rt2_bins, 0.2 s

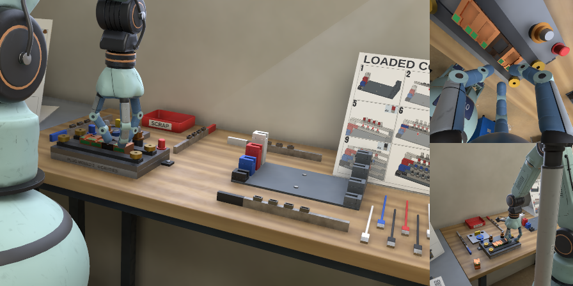R 327 19 72, 0 1 -100, 27 -96 -1, 30, tips 0 -23 147, 20 11 147, -20 12 147. Base. Camera -483 -500 381, 89 34 -31, 37 -92 7

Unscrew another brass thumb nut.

0 128 117 128 127 128 43 202 128 128 128 128 128 128 128 128 128 128 128 128
